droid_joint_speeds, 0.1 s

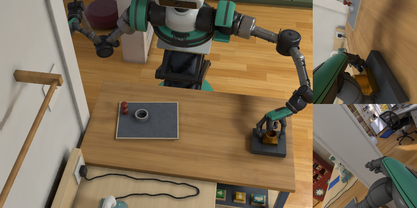R joints 28 35 58 133 78 -88 70, 445 -388 266, 60 76 -25, 79 -61 3, 96, tips 15 -12 123, 21 106 124, 4 106 125, -13 107 122, -28 104 102. L joints 101 78 -78 70 132 -70 -113, 607 473 51, 55 0 -84, -5 100 -4, 67, tips 16 -6 124, 24 -89 126, 6 -88 125, -10 -42 58, -22 -41 53. Torso joints 109. Base. Camera 1692 277 1434, -63 -17 -76, -23 97 -3

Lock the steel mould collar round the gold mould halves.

[0.00, 0.00, 0.00, 0.00, 0.00, 0.00, 0.00, 0.00, 0.000, 0.000, 0.000, 0.000, 0.000, 0.000, 0.000, 0.000, 0.000, 0.000, 0.000, 0.000, 0.000, 0.000, 0.000, 0.00, 0.00, 0.00, 0.00, 0.00, 0.00, 0.00, 0.31, -0.009, -0.012, 0.001, 0.004, 0.013, 0.000, 0.000, 0.000, 0.000, 0.000, 0.007, 0.022, 0.004, -0.001, 0.014, 0.000, 0.000, 0.000, 0.00]
